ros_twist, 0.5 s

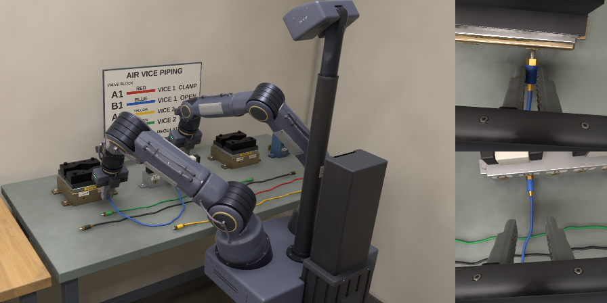R 557 64 148, 36 0 -93, 0 -100 0, 32. L 608 321 35, 34 0 -94, -1 -100 0, 12. Base. Camera -858 959 861, 73 -57 -38, -59 -80 7

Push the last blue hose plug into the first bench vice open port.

right_twist: {linear: {x: -0.001, y: 0.000, z: 0.000}, angular: {x: 0.00, y: 0.00, z: 0.00}}
right_gripper: {position: 0.032}
left_twist: {linear: {x: 0.033, y: 0.000, z: 0.001}, angular: {x: 0.00, y: 0.00, z: 0.00}}
left_gripper: {position: 0.000}
cmd_vel: {linear: {x: -0.001, y: 0.000}, angular: {z: 0.001}}
